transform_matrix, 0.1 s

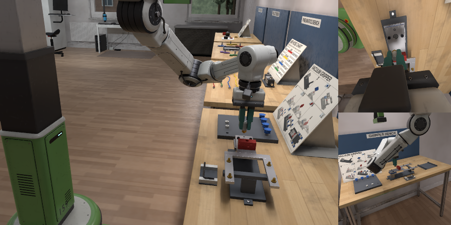R 678 16 145, 0 0 -100, 100 4 0, 13. Base. Camera 583 -906 528, -16 92 -36, 98 18 2
matrix: -0.045 0.999 -0.002 0.678 0.999 0.045 0.000 0.016 0.000 -0.002 -1.000 0.145; gripper: 0.013
base: 0.000 0.000 0.000

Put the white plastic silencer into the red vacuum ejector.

matrix: -0.267 0.964 0.002 0.685 0.964 0.267 -0.001 -0.014 -0.002 0.002 -1.000 0.148; gripper: 0.000
